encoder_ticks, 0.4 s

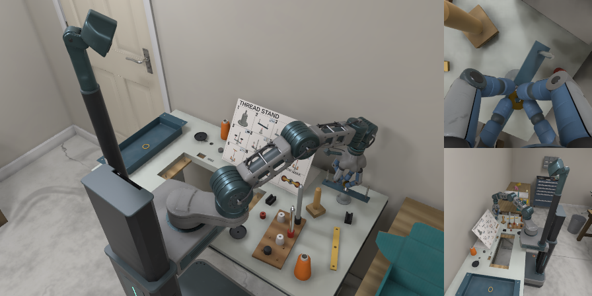R joints 64 -36 58 54 -18 73 3, 588 -337 112, -5 12 -99, 97 -23 -8, 24, tips 0 -19 153, 11 0 150, 0 24 157, -25 0 157. Torso joints 580. Base. Camera -483 -707 1206, 56 52 -65, 64 -76 -7
2777,1634,2703,2664,1848,2882,2078,24,0,-19,153,11,0,150,0,24,157,-25,0,157,580,0,0,2048

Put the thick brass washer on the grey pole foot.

2777,1633,2703,2665,1849,2882,2078,1,0,1,140,-15,0,129,0,-18,127,17,0,127,580,0,0,2048
